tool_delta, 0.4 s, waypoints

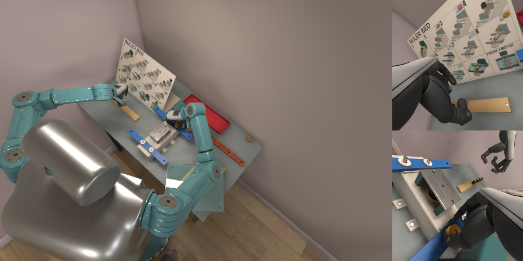R -44 1019 532, 1 100 1, -93 0 37, 26, tips 12 16 125, 15 70 125, 6 43 74. L -307 969 645, 0 100 0, -19 0 -98, 21, tips 17 -22 106, 17 -72 107, 6 -43 74. Base. Camera 1120, 6 90 44, 100 -7 0

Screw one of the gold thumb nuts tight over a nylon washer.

R509487501500500500491t503508500i500500500m500500500 L499500500500500500501t500500500i500500500m500500500 B500500500
